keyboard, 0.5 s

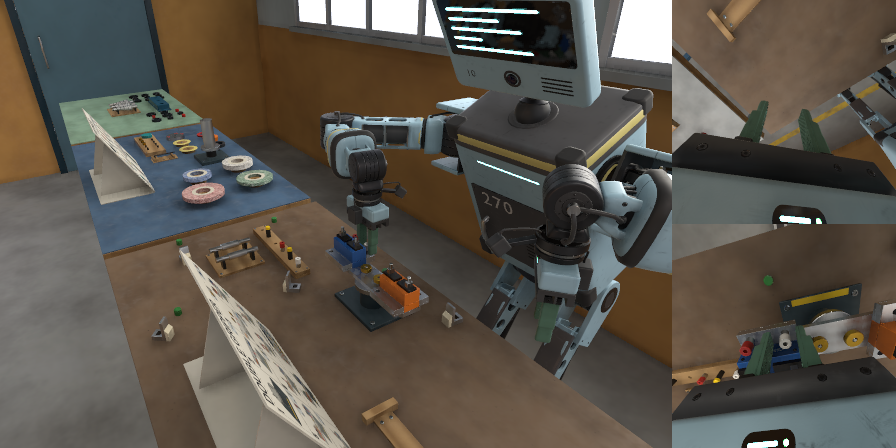R 57 585 989, 0 100 -1, 52 -1 -86, 33. L 297 472 556, -1 100 -1, 33 1 94, 44. Base. Camera 701, -2 47 88, 100 3 0

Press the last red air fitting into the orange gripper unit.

R> a1 r46 w2
